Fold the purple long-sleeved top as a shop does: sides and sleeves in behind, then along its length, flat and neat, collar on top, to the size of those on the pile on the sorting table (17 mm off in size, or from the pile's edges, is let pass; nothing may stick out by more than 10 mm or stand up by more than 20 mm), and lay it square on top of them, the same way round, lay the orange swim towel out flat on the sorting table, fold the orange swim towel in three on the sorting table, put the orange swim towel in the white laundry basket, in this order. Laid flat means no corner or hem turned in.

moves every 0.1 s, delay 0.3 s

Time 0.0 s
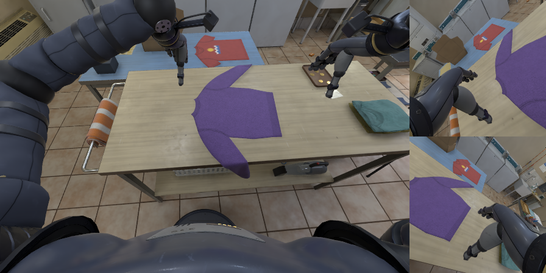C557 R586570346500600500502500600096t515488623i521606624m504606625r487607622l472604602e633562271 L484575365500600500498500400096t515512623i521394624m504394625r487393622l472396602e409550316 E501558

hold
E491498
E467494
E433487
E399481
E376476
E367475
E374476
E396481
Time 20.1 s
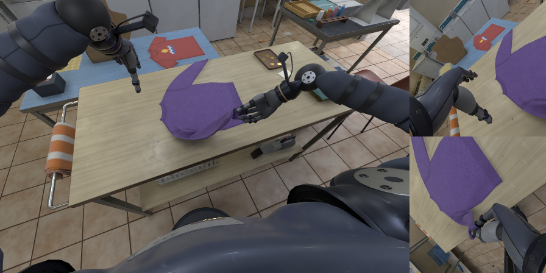C558 R532603344407526475516592536000t516539625i521551626m509552627r488547622l472549609e629559288 L449575356500600500525500403096t515512623i521394624m504394625r487393622l472396602e391550288 E485558

R488501522488504494500
R488501524487505493500
R489502524487505493500
R490502524487505493500
R491502524488505493500
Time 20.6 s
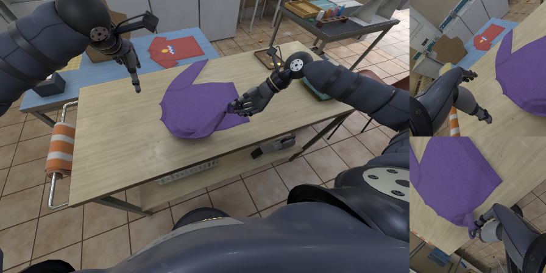C558 R528604352407529476525595520000t516539625i521551626m509552627r488547622l472549609e623565297 L449575356500600500525500403096t515512623i521394624m504394625r487393622l472396602e391550288 E485558

R492503524489505491500
R493505523490506490500
R493508523491506490500
R494511523491506489500
R495513523491506489500
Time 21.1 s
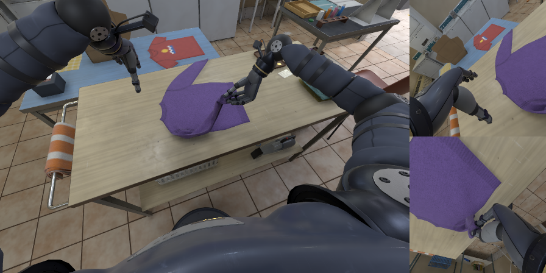C558 R524605366410537477539592496000t516539625i521551626m509552627r488547622l472549609e609570313 L449575356500600500525500403096t515512623i521394624m504394625r487393622l472396602e391550288 E485558

R495516523491507489500
R496519523491507489500
R497519523491506489500
R498515518493505492500
R499511512495504494500
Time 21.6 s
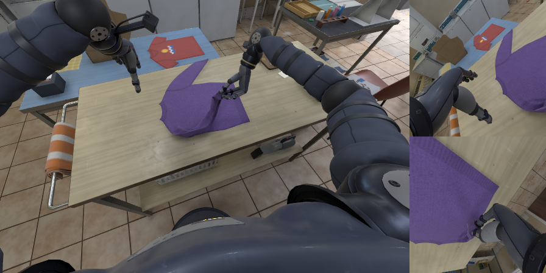C558 R521613378416550479554580475000t516538625i521551626m509552627r488547622l472549609e592570325 L449575356500600500525500403096t515512623i521394624m504394625r487393622l472396602e391550288 E485558

R500506506
hold
R501500500
hold
hold
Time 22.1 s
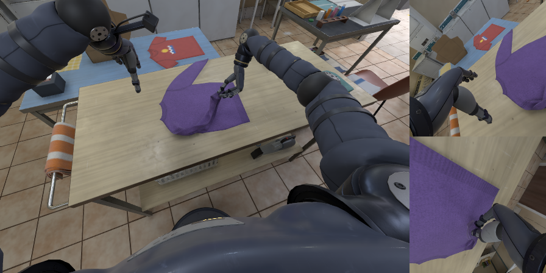C558 R521619385421557479561571464000t516538625i521551626m509552627r488547622l472549609e577569331 L449575356500600500525500403096t515512623i521394624m504394625r487393622l472396602e391550288 E485558

hold
hold
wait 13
R501497498499502497500
R503494497497504494500
R506490496496507491500
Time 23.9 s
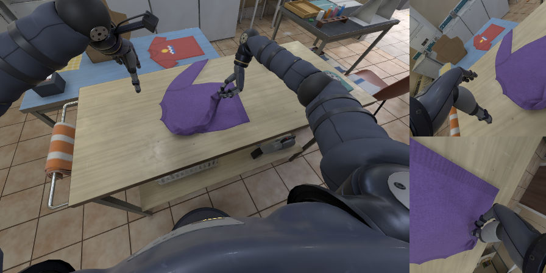C558 R521619385421557480561571464000t516538625i521551626m509552627r488547622l472549609e577569331 L449575356500600500525500403096t515512623i521394624m504394625r487393622l472396602e391550288 E485558

R507488496495509489500
R507487495495509488500
R506486495495509488500e499486503
R506487495494509488500e497483504
R507487495494509488500e496484504
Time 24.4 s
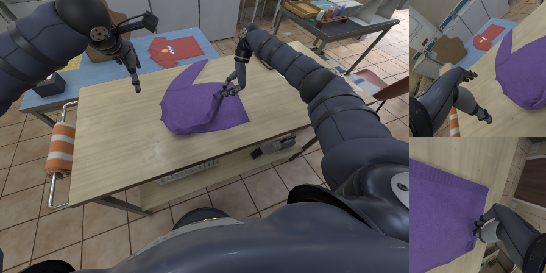C558 R523616384426566484565561454000t516538625i521551626m509552627r488547622l472549609e577567332 L449575356500600500525500403096t515512623i521394624m504394625r487393622l472396602e391550288 E485558

R506487495494509488500e495485503
R506487495495510488500e495482505
R507487495494510488500e494482504
R507488496494509488500e492487502
R505490497496506490500e492489502
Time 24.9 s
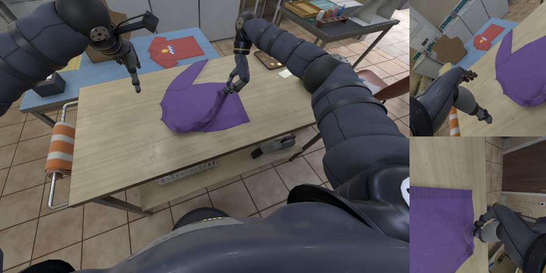C558 R528609381442580488567539436000t515538625i521551626m509552627r488547622l472549609e576559333 L449575356500600500525500403096t515512623i521394624m504394625r487393622l472396602e391550288 E485558

R503494497497504493500e495489501
R501497498498503497500e498493500
hold
R500499500
hold
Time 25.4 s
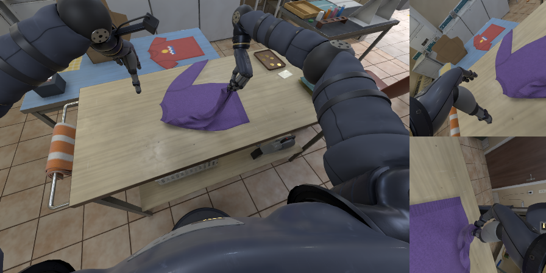C558 R531605379455588488563522426000t515538625i521551626m509552627r488547622l472549609e573552335 L449576356500600500525500403096t515512623i521394624m504394625r487393622l472396602e391551288 E485558

hold
hold
R500500500
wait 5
R500501500e501500500 L500501499e501504500
R500507500e501506500 L500507500e501510500
R500515500e500515500 L500515500e500516500
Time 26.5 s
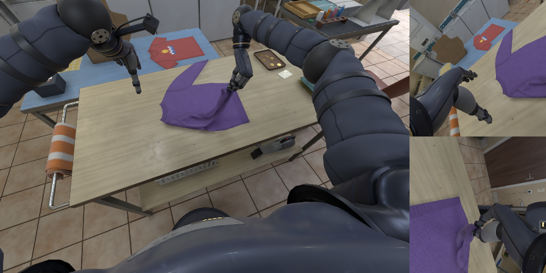C558 R531605379455588488563522425000t515538625i521551626m509552627r488547622l472549609e573552335 L449576356500600500525500403096t515512623i521394624m504394625r487393622l472396602e391551288 E485558

R500522500e500521500 L500522500e500520500
R500525500e500524500 L500525500e500524500
R500523500e500524500 L500524500e500524500
R500518500e500519500 L500518500e500519500
R500509500e501511500 L500509500e501511499
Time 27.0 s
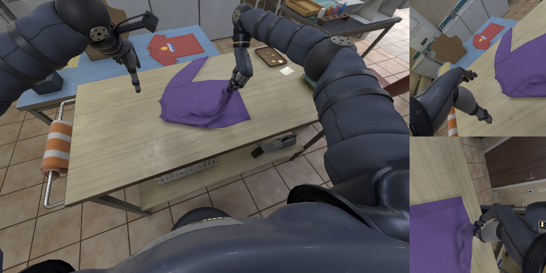C558 R531605379455588488563522425000t515538625i521551626m509552627r488547622l472549609e573550335 L449575356500600500525500403096t515512623i521394624m504394625r487393622l472396602e391550288 E485558

R500502499
hold
hold
hold
hold
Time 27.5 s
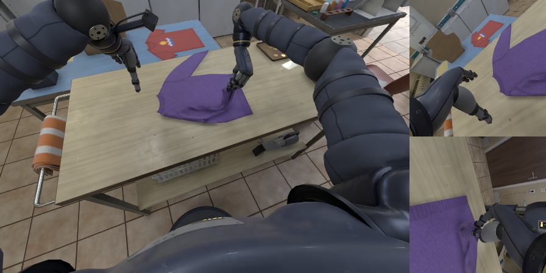C558 R531604379455588488563522425000t515538625i521551626m509552627r488547622l472549609e573550335 L449575356500600500525500403096t515512623i521394624m504394625r487393622l472396602e391550288 E485558

hold
L500500499 B506500500
B519500500
B534500500
B544500500
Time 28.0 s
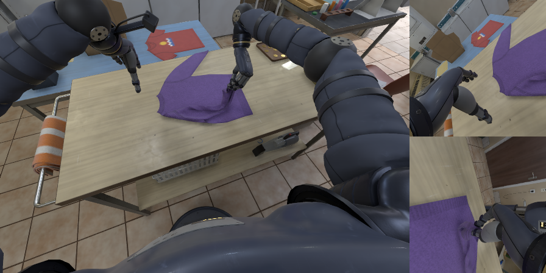C558 R531604379455588488563522425000t515538625i521551626m509552627r488547622l472549609e573551335 L449575356500600500525500403096t515512623i521394624m504394625r487393622l472396602e391550288 E485558

B546500500
B539500500
B525500500
hold
hold
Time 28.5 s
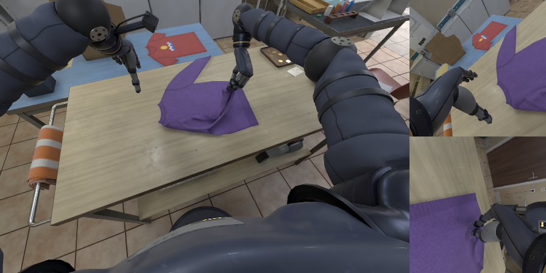C558 R531605379455588488563522425000t515538625i521551626m509552627r488547622l472549609e573551334 L449576355500600500526500403096t515512623i521394624m504394625r487393622l472396602e391550287 E485558

hold
hold
hold
hold
hold
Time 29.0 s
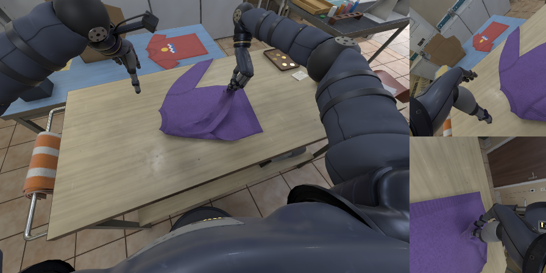C558 R531604378455588488563522425000t515538625i521551626m509552627r488547622l472549609e574550334 L449575354500600500525500403096t515512623i521394624m504394625r487393622l472396602e391550287 E485558

hold
hold
hold
hold
R500504506501498500500
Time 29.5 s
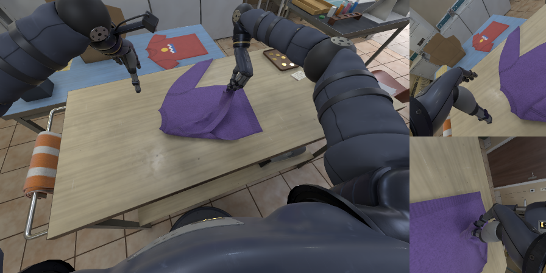C558 R531605379455588488563522425000t515538625i521551626m509552627r488547622l472549609e573551334 L449576355500600500525500403096t515512623i521394624m504394625r487393622l472396602e391550287 E485558

R500507509502497499500
R500509511503495499500e484497504
R500511515504494499500e480497504
R500513518504493498500e475501502
R500513518504493498500
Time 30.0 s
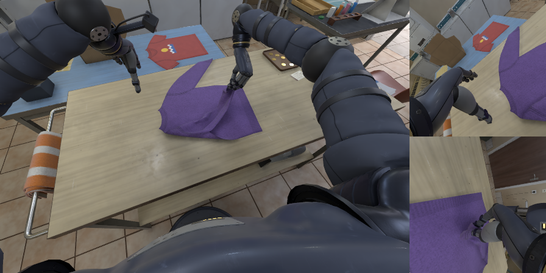C558 R531606381455589488564523427000t515538625i521551626m509552627r488547622l472549609e571551335 L449575356500600500525500403096t515512623i521394624m504394625r487393622l472396602e391550287 E485558

R500511513503495499500
R500508508503496499500
R500503504
hold
hold
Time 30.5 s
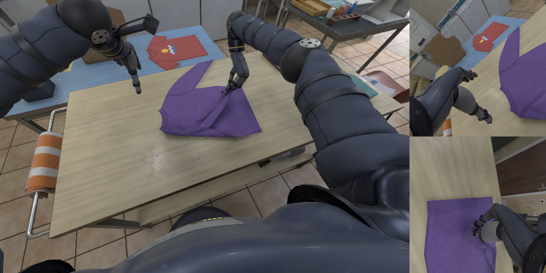C558 R531613389459590488573525436000t515538625i521551626m509552627r488547622l472549609e559553337 L449576356500600500525500403096t515512623i521394624m504394625r487393622l472396602e391551288 E485558

hold
hold
hold
hold
hold
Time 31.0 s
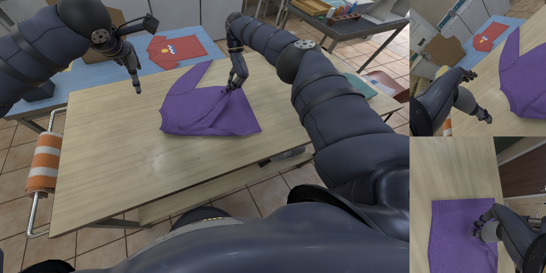C558 R531614390459591489574526438000t515538625i521550626m509552627r488547622l472549609e557553337 L449576356500600500525500403096t515512623i521394624m504394625r487393622l472396602e391551288 E485558

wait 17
R500504502501499499500
R499509504502497498500
R498515505503496497500
R497518506503495496500
R497519506504494495500
R498518506504494495500
R499515505503496496500
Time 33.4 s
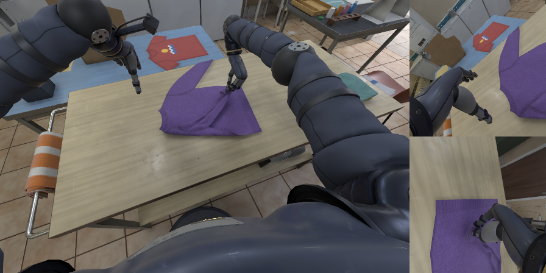C558 R531618392462592490577525441000t515538625i521551626m509552627r488547622l472549609e554555337 L449576356500600500525500403096t515512623i521394624m504394625r487393622l472396602e391551288 E485558

R498510503502497497500
R499505502
R500502501
hold
hold
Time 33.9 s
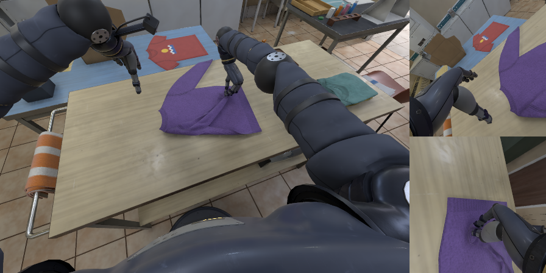C558 R530626395470595492583522450000t515538625i521550626m509552627r488547622l472549609e545559336 L449576356500600500525500403096t515512623i521394624m504394625r487393622l472396602e391551288 E485558

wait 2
Rt503530485i499486494m496492495r499506501l499505501
Rt501503497i500506500m495509499r499517501l496517502
Rt500480499i500524501m496525499r499526501l499527501
Rt499472500i497529500m498527499r500524500l502526499
Rt500473501i498523499r501514499l503517498
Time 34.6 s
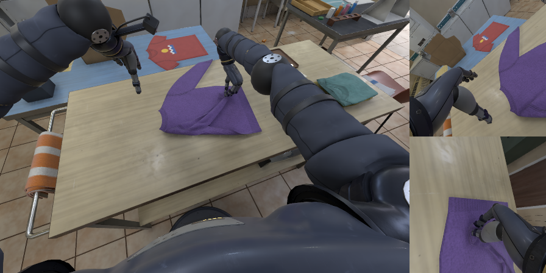C558 R530627395470595492584522450000t515538625i522550626m508552627r487548622l472550610e543560335 L449576356500600500525500403096t515512623i521394624m504394625r487393622l472396602e391551288 E485558

Rt500488500r501509498l502508498
Rm500502500r501505499
hold
Rt500501500r500502500
hold
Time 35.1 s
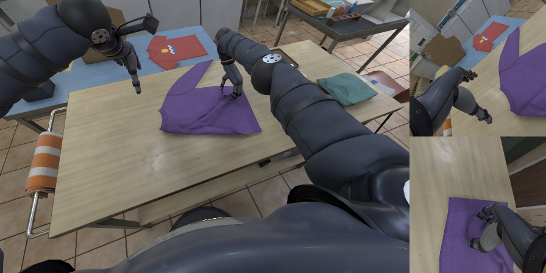C558 R530627395470595492584522450050t515514625i521578626m504580625r487576622l472581610e543560335 L449576356500600500525500403096t515512623i521394624m504394625r487393622l472396602e391551288 E485558

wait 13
R504488503
R508477505501499500500
R509475505502496499500
R507480503502491498500
R503486501503486497500
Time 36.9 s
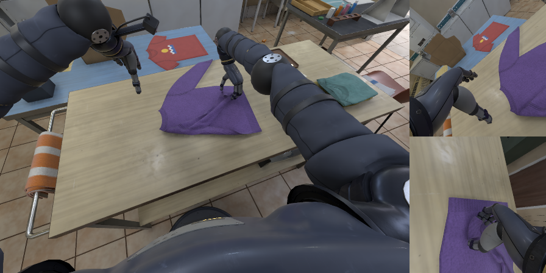C558 R530626395470595492584522450052t515513625i521580625m504581625r488581622l472582609e543559335 L449576356500600500525500403096t515512623i521394624m504394625r487393622l472396602e391551288 E485558

R501489499504483497500
R501492498504482497500e524484501
R501492497504481496500
R501493496504481496500
R500494496504482496500
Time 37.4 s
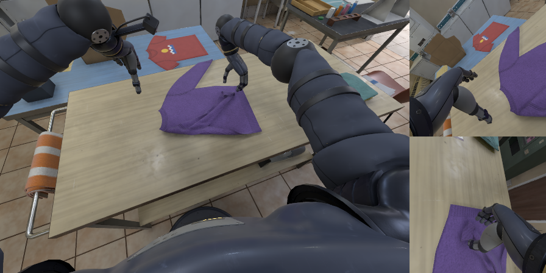C558 R533616397475596492591521465052t515513625i521580625m504581625r488581622l472582609e555551337 L449576356500600500525500403096t515512623i521394624m504394625r487393622l472396602e391551288 E485558

R500495496504482496500
R500495496504481497500
R501496495503481497500
R501497495504482496500e515490496
R501497495504482496500e512489497
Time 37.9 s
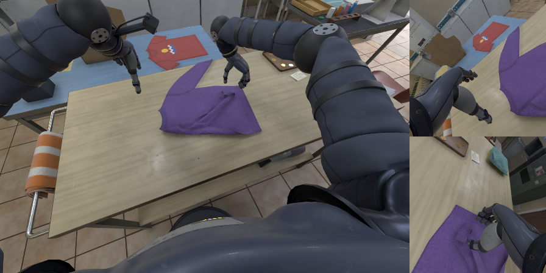C558 R534612395485598492599515499052t515513625i521580625m504581625r488581622l472582609e565545336 L449576356500600500525500403096t515512623i521394624m504394625r487393622l472396602e391551288 E485558

R500498495504482496500
R500498496504482497500
R501499496504481497500
R501499497503481497500
R500500497502481498500
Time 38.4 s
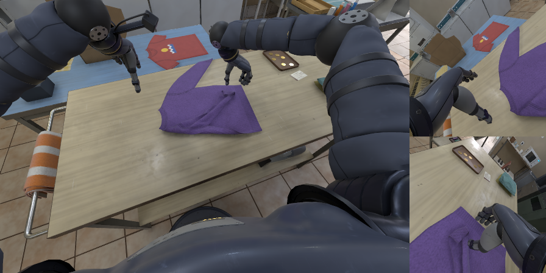C558 R535609393495600496593506537052t515513625i521580625m504581625r488581622l472582609e573539334 L449575356500600500525500403096t515512623i521394624m504394625r487393622l472396602e391550288 E485558

R500500497501481499500
R500500497500481500500e516496494
R500500498500481500500
R500500498500481500500
R499500498500481500500
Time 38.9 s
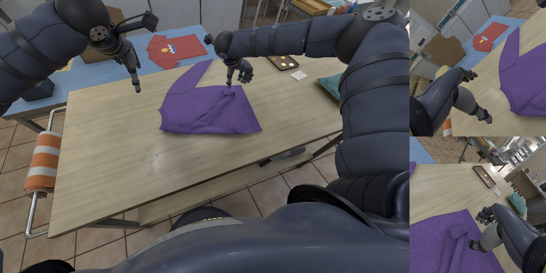C558 R535609391500600500574500567052t515513625i521580625m504581625r488581622l472582609e582537332 L449575356500600500525500403096t515512623i521394624m504394625r487393622l472396602e391550288 E485558

R499500498500481501500e517498492
R499501497500481501500
R499501497500481500500
R498501498500481500500
R498500499500480501500
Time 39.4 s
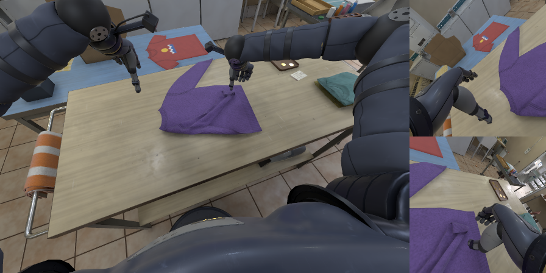C558 R535609390500600500546501589052t515513625i521580625m504581625r488581622l472582609e590536328 L449575356500600500525500403096t515512623i521394624m504394625r487393622l472396602e391550288 E485558

R498501498500480501500e513499492
R498501498500482500500
R498501498501486500500
R499501499501490500500
R500501499500494500500
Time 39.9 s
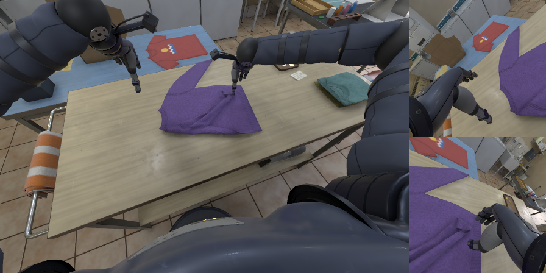C558 R534610389499600499511501599052t515513625i521580625m504581625r488581622l472582609e597536324 L449575356500600500525500403096t515512623i521394624m504394625r487393622l472396602e391550288 E485558

hold
hold
hold
Rt500499500i500501501m500499500
Rt500494501i499508502m500490497r500494498l500499500
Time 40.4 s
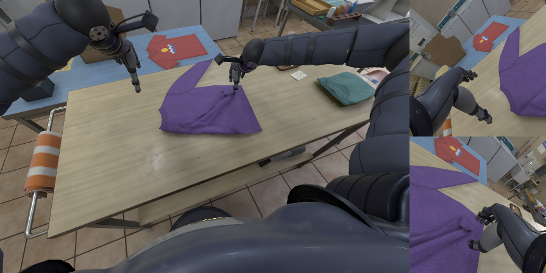C558 R533610388500600500495500600052t515513625i521580625m504581625r488581622l472582609e600536322 L449575356500600500525500403096t515512623i521394624m504394625r487393622l472396602e391550288 E485558

Rt500485501i497516501m501471480r501474487l502484498
Rt500479499i495519499m502466461r502462468l506462484
Rt500481498i496516497m502476456r502469453l507459462
Rm501491474r502485463l504476456
Rl501493471
Rm500500495
Rr500500495l500501496
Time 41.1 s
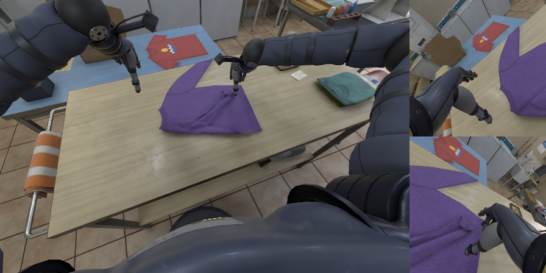C558 R534610388500600500495500600066t515492624i516601625m506545587r489543589l478545592e600536322 L449575356500600500525500403096t515512623i521394624m504394625r487393622l472396602e391550288 E485558

Rr500500498l501500498 Lm500501500
Rr500500498l501500498 Li498500500m500515500r500508501l500501501
Rr500500499l500500499 Li496500500m500547485r500538496l502520507
Li495500500m501555465r502563471l505552498
Lm502541453r502553450l507562471
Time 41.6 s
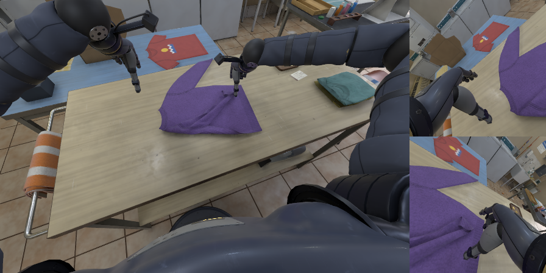C558 R534610388500600500495500600071t515488623i516605624m506544574r490540568l479539561e600536322 L449575356500600500525500403096t515512623i521394624m504394625r487393622l472396602e391550288 E485558

Rr500501499 Li498500500m502517464r502526452l505541452
Lm501505483r501505473l502514462
Ll500500483
hold
Lm500500499r500499499l500499498
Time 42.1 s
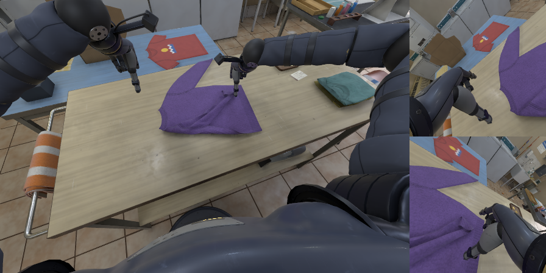C558 R534610388500600500495500600071t515488623i516605624m506544574r490540567l479539560e600536322 L449575356500600500525500403072t515512623i516396624m506455580r489460576l479462578e391550288 E485558

R500500501t500514501i499492501 L502502499500502500500t500492501i500508501r500499499
R499502501500501500500t500517501i499489501 L505504498500506500500t500488501i500511501
R499503501500502500500t500516501i500487501 L508508497500511500500t500487501i500513501l501500499
R499504502500503500500t500514500i500487500 L511512495500515500500t500487500i500513500
R498505502500503500500t500514500i500487500 L513515494500517500500t500487500i500514500
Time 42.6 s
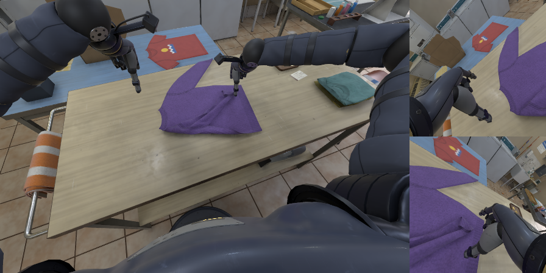C558 R534610389500600500495500600067t515491623i515603625m506544574r490540566l479539560e600536322 L449575355500600500524500403069t515510624i515397624m506456574r490460566l478461560e391551288 E485558

R498505502500503500500t500513500i500488500 L513516495500517500500t500487500i500513500
R499505502500503500500t500511500i500488500 L513517495500517500500t500488500i500513500
R499505502500503500500t500509500i500488500 L513518495500518499500t500490500i500511500
R499506502500503500500t500502500i500495500l500501499 L512518495500518499500t500491500i500505500
R498505502500503500500t501514497i502484497m501500498r500500498l501501498 L512519495500517500500t500501500i499500500
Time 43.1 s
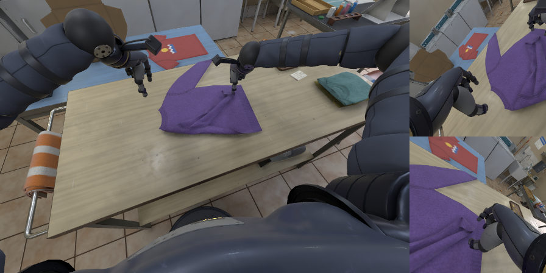C558 R533613390500600500500500600029t515518624i515580625m506544574r490540566l479539560e598537324 L456583353500600500495500400034t515487624i516421625m506456574r490460566l479461560e389555286 E485558

R498505502500503500500t500499500i500498500m500500501r499500500l501500500 L512520495500517500500t501493498i501510498m500500499r500500499l500500499e498508496
R499505502500503500500t501512498i501486497m500500499r500500499l500500499 L512521496500518500500t500498500i500502500m500500501r500501500l500499500
R499505502500503500500t500495501i499504501m500500501r500500501l500500501 L511521496500518499500t501490498i501509498m500500499r500500499l500500499
R499505502500503500500i499504501m500500501 L511522496500517499500t501479494i502518494m500500497r500500497l500500498
R498505502500503500500t499494501 L510522496500517500500t500497500i500503500m500499500r500499500l500501500
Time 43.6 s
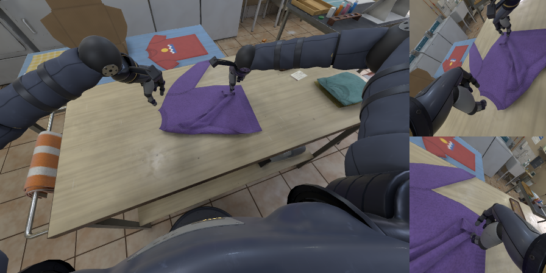C558 R532616391500600499506501600012t515528623i516566625m506543573r490540565l479539559e596539326 L462593350499600500463500407018t516477624i516432625m506456574r490460566l479461559e388562284 E485558

R498505502500503500500 L511524496500518500500t499508502i498491502m500500502r500500501l500500501
R499505502501504500500 L511525496500518500500t499513504i498486504m500500502r500500502
R499505502501503500500 L510526497500517500500
R499505502500503500500 L510528497500517499500
R498505503500503500500 L510529497500517499500
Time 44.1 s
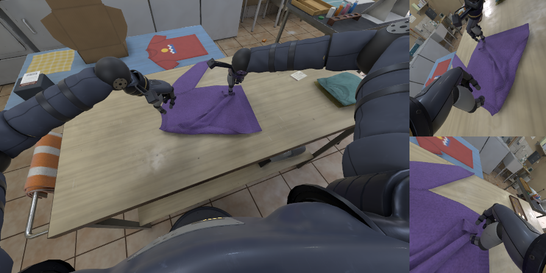C558 R531619392500600499512501599016t515525624i515569626m506543574r490540566l479539560e593540327 L468606348500600500435499424012t515472624i516435624m506456574r490460565l478461559e389568283 E485558

R498505502500503500500 L508527497500515500500
R499503501500502500500 L506520498501512500500
R500502501 L504512499501507500500
L502504499500503500500
hold
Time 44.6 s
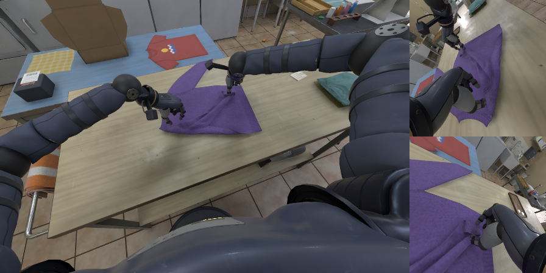C558 R531622393500600500517500598016t515525624i515569626m506543574r490540566l479539560e591542329 L473620347500600500416499447018t515476625i515431625m506456574r490460566l478461559e392575283 E485558

hold
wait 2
R500505499 L500505500
R500510498 L499511500
R500513499e496503502 L499514500
R500511500 L500512500e500502499
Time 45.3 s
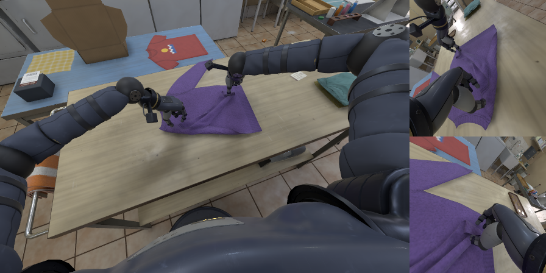C558 R531622394500600500518500598016t515525624i515569626m506543574r490540566l479539560e590543329 L474622347500600500413500450018t515476625i515431625m506456574r490460566l478461559e393576283 E485558

R500506499500501499500 L500507499500500499500
R501502499
hold
L500500500i500499500
hold
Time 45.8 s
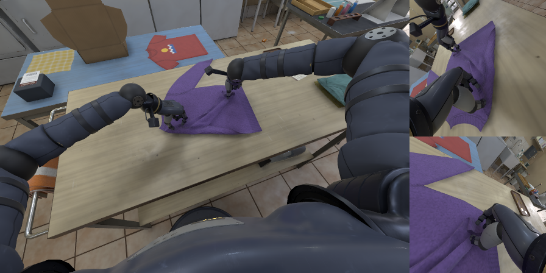C558 R531627393500600500518500598016t515525624i515569626m506543574r490540566l479539560e589544329 L474627347500600500413500450018t515476625i515431625m506456574r490460566l478461559e394578283 E485558

R500501500 L500501500
L500502500
R500501500 L500503500
R500501500 L500503500
L500503500
R500501500 Li499499500
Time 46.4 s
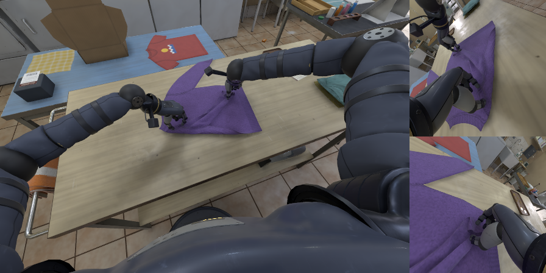C558 R531627393500600500518500598016t515525624i515569626m506543574r490540566l479539560e588544330 L474628347501600500413500450018t515476625i515430625m506456574r490460566l478461559e394578283 E485558

R500502500
L500503500
Rt500500501 Lt500500499
hold
hold
hold
